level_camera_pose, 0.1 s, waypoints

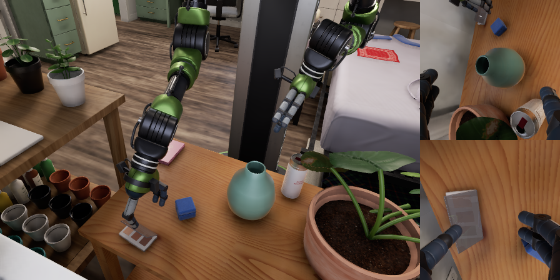R -140 585 455, 0 100 0, 52 0 85, 72, tips 0 -45 146, 12 44 147, -12 44 147. L 199 398 602, -49 71 -51, 21 66 72, 126, tips 0 75 145, 12 -74 147, -12 -74 147. Camera 1265, 2 61 80, 100 -4 0
R465646364500600500552500585072t500500500i500500500m500500500 L550600400451571449521566572126t500500500i500500500m500500500

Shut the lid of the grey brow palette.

R464649363500600500553499585073 L550600401
